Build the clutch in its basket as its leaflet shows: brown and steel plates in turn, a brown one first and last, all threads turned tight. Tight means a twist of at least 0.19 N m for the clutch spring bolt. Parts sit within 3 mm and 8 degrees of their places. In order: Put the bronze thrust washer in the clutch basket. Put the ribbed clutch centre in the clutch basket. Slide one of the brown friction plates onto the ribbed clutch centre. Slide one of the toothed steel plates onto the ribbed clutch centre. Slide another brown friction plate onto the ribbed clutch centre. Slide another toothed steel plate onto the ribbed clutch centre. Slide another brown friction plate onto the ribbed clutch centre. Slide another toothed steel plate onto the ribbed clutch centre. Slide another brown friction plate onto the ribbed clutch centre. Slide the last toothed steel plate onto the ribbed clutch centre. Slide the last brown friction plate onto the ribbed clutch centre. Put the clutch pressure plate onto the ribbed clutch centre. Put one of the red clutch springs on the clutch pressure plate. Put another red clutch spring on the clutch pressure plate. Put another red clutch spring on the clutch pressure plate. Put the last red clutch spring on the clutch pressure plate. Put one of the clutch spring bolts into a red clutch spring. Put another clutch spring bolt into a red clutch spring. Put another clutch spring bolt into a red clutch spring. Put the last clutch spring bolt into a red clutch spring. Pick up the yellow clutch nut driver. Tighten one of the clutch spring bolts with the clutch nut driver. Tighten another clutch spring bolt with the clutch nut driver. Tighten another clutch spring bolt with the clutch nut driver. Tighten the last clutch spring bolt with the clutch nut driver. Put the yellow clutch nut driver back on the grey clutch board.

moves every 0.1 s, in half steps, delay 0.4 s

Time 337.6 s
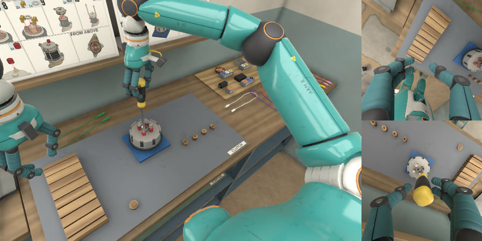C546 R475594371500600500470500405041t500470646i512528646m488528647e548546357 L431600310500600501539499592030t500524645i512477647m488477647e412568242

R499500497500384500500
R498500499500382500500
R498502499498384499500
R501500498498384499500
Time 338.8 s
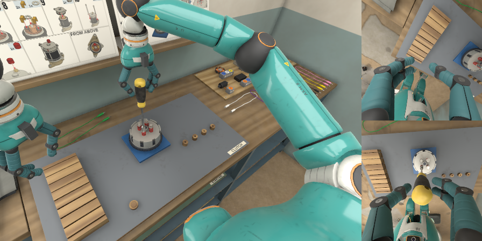C546 R475594370500600500572500569042t500470646i512529646m488529647e546553360 L431600310500600501539499592030t500524645i512477647m488477647e412568242

R502500501498382499500
R502500501500382500500
R502500501500386500500e502500501
R500500500498410499500
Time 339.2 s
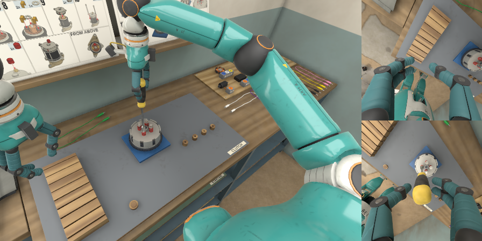C546 R475594370500600500493500600042t500470646i512529646m488529647e546555361 L431600310500600501539499592030t500524645i512477647m488477647e412568242

R499500502498438499500
R500500500500466500500
hold
hold
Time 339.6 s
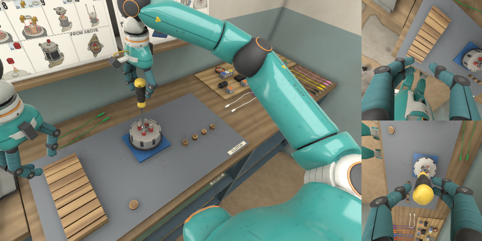C546 R475594371500600500419500559042t500470646i512529646m488529647e546556361 L431600310500600501539499592030t500524645i512477647m488477647e412568242

R500500500
Rt500504500i500496500m500496500
Rt500505500i500495500m500495500
R500500500500502500500t500505500m500495500
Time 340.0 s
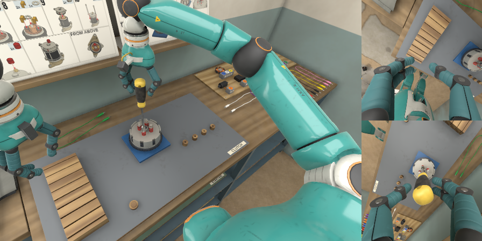C546 R475594371500600500405500533042t500470646i512529646m488529647e546557361 L431600310500600501539499592030t500524645i512477647m488477647e412568242

Rt500505500i500495500m500495500
R500500500499506502500t500505500i500495500m500495500
R500500500499518502500t500505500i500495500m500495500
R500500500500534500500t500501500i500499500m500499500
R501500498501566498500t500508497i500494498m500494498
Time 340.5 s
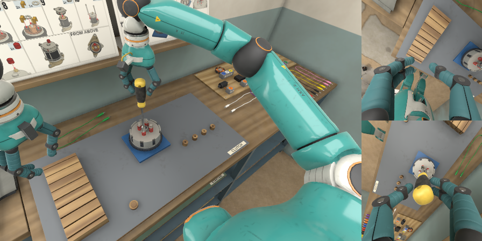C546 R475594371500600500406500533033t500474645i512525646m488524647e546557361 L431600310500600501539499592030t500524645i512477647m488477647e412568242

R499500497500594500500t500517494i500488496m500488496
R498500499502606501500t500522491i500484494m500484494
R500500500502610501500i500484494
R500500500500610500500t500521491i500482494m500483494
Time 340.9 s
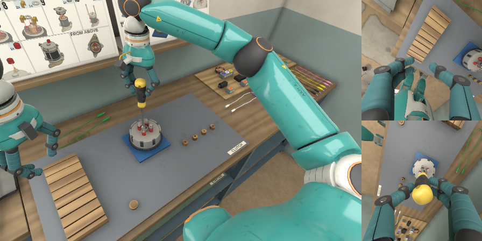C546 R475593371500600500411500546028t500477646i512522647m488521647e546557361 L431600310500600501539499592030t500524645i512477647m488477647e412568242

R498500499500610500500
R498500499500608500500
R497500501501610498500e501486494
R499500502503610499500
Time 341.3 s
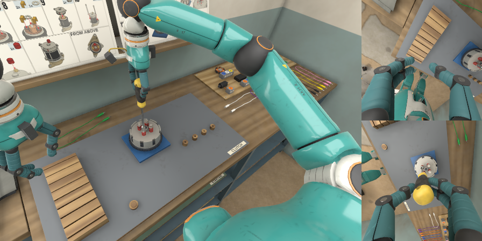C546 R475594370500600500466500594024t500480645i512521646m488520646e547556361 L431600310500600501539499592030t500524645i512477647m488477647e412568242

R499500502502610501500
R499498502502610501500
R499500502500610500500
R499500502500608500500
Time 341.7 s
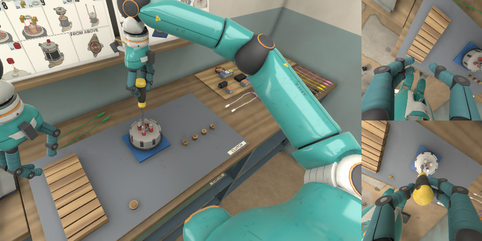C546 R475594370500600500546500589024t500480645i512521646m488520646e547554360 L431600310500600501539499592030t500524645i512477647m488477647e412568242

R501498503501610498500
R502498501501610498500
R500500500502606501500
R502500501502588501500
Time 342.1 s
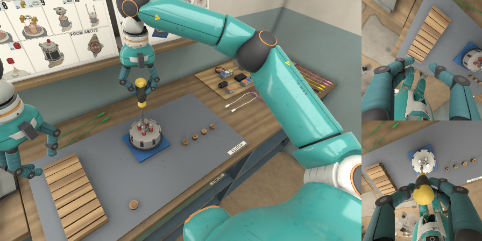C546 R474594371500600500596500527024t500480645i512521646m488520646e547552360 L431600310500600501539499592030t500524645i512477647m488477647e412568242

R502498501500568500500
R500498500500554500500
R500500500501548498500
R502500501501546498500e496488494
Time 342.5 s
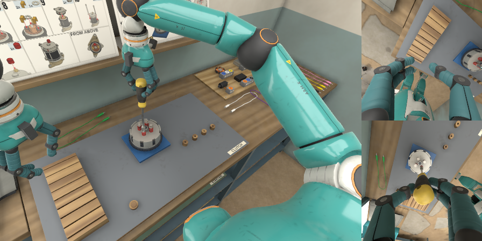C546 R474594371500600500586501449024t500480645i512521647m488520646e547550359 L431600310500600501539499592030t500524645i512477647m488477647e412568242

R502498501500546500500
R500498500500546500500
R500500500500546500500
R500500500500546500500
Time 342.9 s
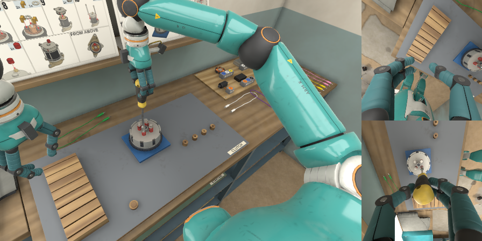C546 R475594371500600500555500417024t500480645i512521647m488520646e547549359 L431600310500600501539499592030t500524645i512477647m488477647e412568242

R502498501500546500500
R502498501500546500500
R502498501500546500500
R500498500500546500500
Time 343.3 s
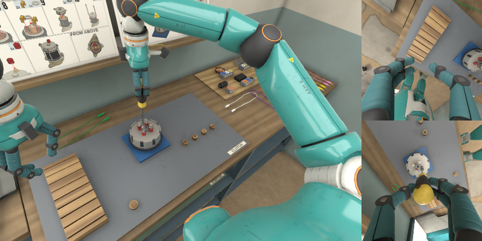C546 R475594371500600500523500403024t500480645i512521647m488520646e547548358 L431600310500600501539499592030t500524645i512477647m488477647e412568242

R501500498500546500500
R501500498500546500500
R502498501500546500500
R502498501503546499500
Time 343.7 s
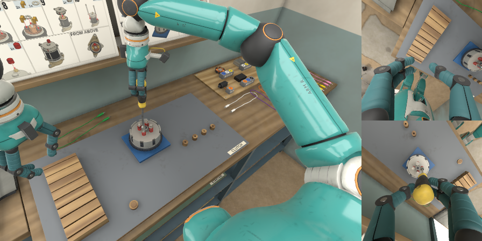C546 R475594371500600500489500401024t500480645i512521647m488520646e548547358 L431600310500600501539499592030t500524645i512477647m488477647e412568242

R500498500503546499500
R501498498500546500500
R503498499500546500500
R502498501500548500500
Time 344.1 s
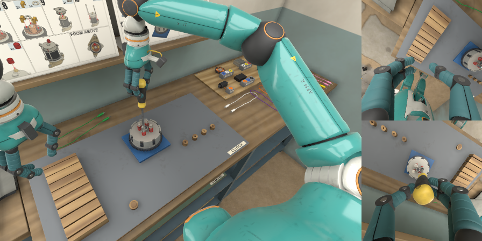C546 R475594371500600499456499410024t500480645i512521647m488520646e548546357 L431600310500600501539499592030t500524645i512477647m488477647e412568242

R500498500500546500500
R501500498500486500500
hold
hold
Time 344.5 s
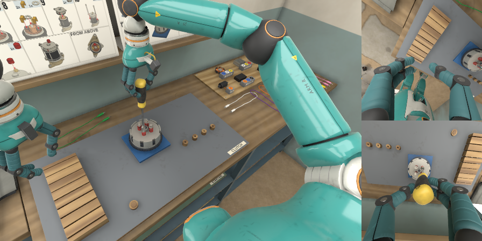C546 R475594371500600500428500431023t500480645i512521646m488519646e548545357 L431600310500600501539499592030t500524645i512477647m488477647e412568242

Rt500520492i500481493m500485495
hold
R500494500500498500500t500518493i500484494m500487495
R500482500500494500500t500516494i500485495m500488496
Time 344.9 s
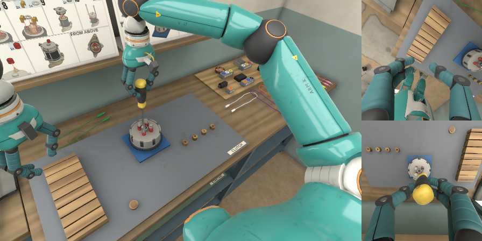C546 R475594371500600500426500432023t500480645i512521647m488519646e548545357 L431600310500600501539499592030t500524645i512477647m488477647e412568242

R499474502500482500500t500515494i500486495m500489496
R497476501500454500500t500514495m500490497
R495484502500426500500i500487495
R496492505500408500500t500513495m500491497
R496498505500400500500
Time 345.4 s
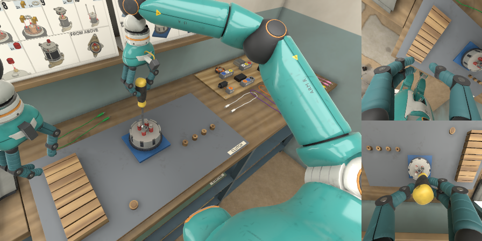C546 R475592371500600500428500431023t500480645i512521647m488519646e548544357 L431600310500600501539499592030t500524645i512477647m488477647e412568242

R496498505498396499500t500513496i500487496
R494498504497394501500i500488496
R495498502499394502500
R496498505499396502500m500492497
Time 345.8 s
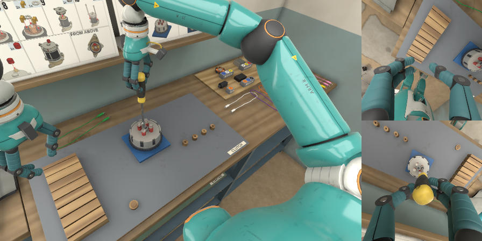C546 R475589372500600500469500405024t500479645i512521646m488519646e546545356 L431600310500600501539499592030t500524645i512477647m488477647e412568242

R496498505500394500500
R496500505500394500500
R497498503499394502500
R496498505499396502500
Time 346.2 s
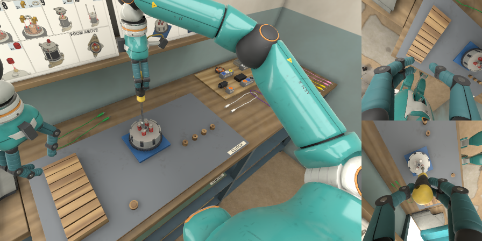C546 R474588373500600499545500411024t500479646i512521646m488519646e545548357 L431600310500600501539499592030t500524645i512477647m488477647e412568242

R496498505499396502500
R494498504497394501500
R495498502500394500500
R494498504499394502500
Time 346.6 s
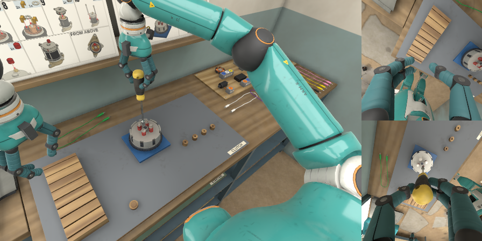C546 R473588373500600499595500469024t500479646i512521646m488519646e543550356 L431600310500600501539499592030t500524645i512477647m488477647e412568242

R496498505499394502500
R496498505499396502500
R496498505499394502500
R496498505499396502500
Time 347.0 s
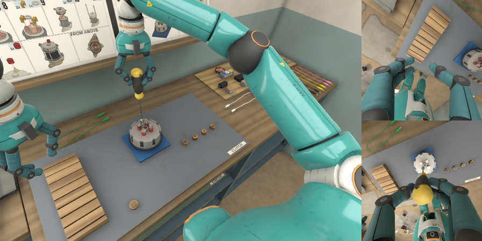C546 R472588374500600499589501545024t500479646i512521646m488519646e541551356 L431600310500600501539499592030t500524645i512477647m488477647e412568242

R497498503499394502500
R497498503499396502500
R496498505499398502500
R496500505499410502500
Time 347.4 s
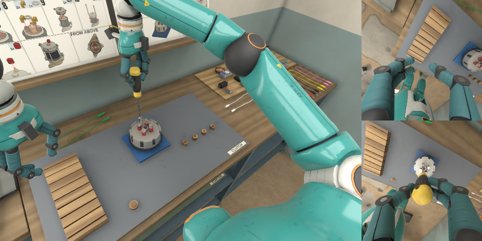C546 R471588375500600498531502595024t500479646i512521646m488519646e539552355 L431600310500600501539499592030t500524645i512477647m488477647e412568242

R497502503500436500500
R497504501500462500500
hold
R500500500500496500500
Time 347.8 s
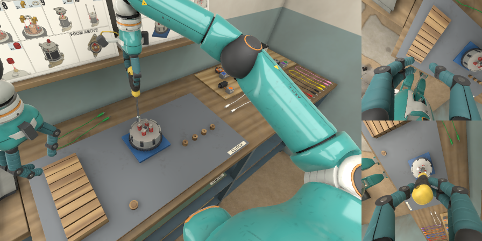C546 R470587376500600498455502590024t500479646i512521646m488519646e536553354 L431600310500600501539499592030t500524645i512477647m488477647e412568242

hold
hold
hold
hold
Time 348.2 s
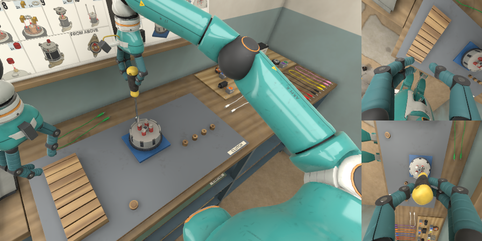C546 R469588377500600498429502570024t500479646i512521646m488519646e535554353 L431600310500600501539499592030t500524645i512477647m488477647e412568242

hold
R500500500
R502504501501504498500
R503508503499508497500
R501512503
R500512500
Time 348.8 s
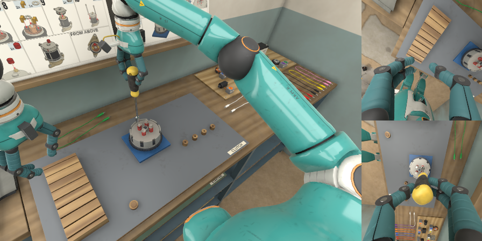C546 R469588377501600498429502570024t500479646i512521646m488519646e535554353 L431600310500600501539499592030t500524645i512477647m488477647e412568242

R500508500
R500506500
R501506498t500513495m500493498
R501506498500504500500
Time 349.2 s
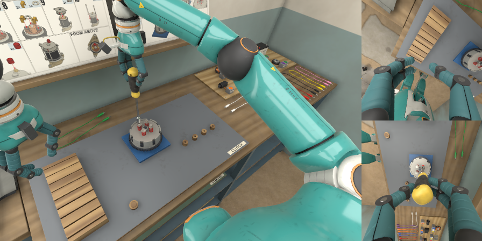C546 R469590377502600497431503572024t500479646i512521646m488519646e535554353 L431600310500600501539499592030t500524645i512477647m488477647e412568242

R500508500500514500500
R500506500500530500500
R500506500501550498500
R500506500501568498500
